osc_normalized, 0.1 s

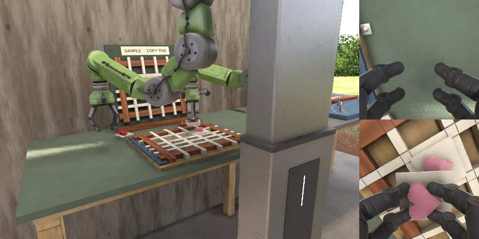R 435 -24 935, 0 -1 -100, -88 47 0, 18, tips 19 -17 145, 18 17 145, -18 17 145, -18 -17 145. L 430 401 964, 0 0 -100, 15 99 0, 36, tips 19 26 146, 18 -26 147, -18 -26 147, -18 26 147. Base. Camera -524 587 1210, 85 -47 -24, -50 -87 -3

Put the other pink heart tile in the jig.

[-0.038, 0.164, -0.001, 0.002, 0.001, 0.144, 0.95, 0.000, 0.000, 0.000, 0.000, 0.000, 0.000, 0.000, 0.000, 0.000, 0.000, 0.000, 0.000, 0.000, 0.002, -0.001, 0.000, 0.000, 0.000, 0.43, 0.000, 0.000, 0.000, 0.000, 0.000, 0.000, 0.000, 0.000, 0.000, 0.000, 0.000, 0.000, 0.000, 0.000, 0.000]
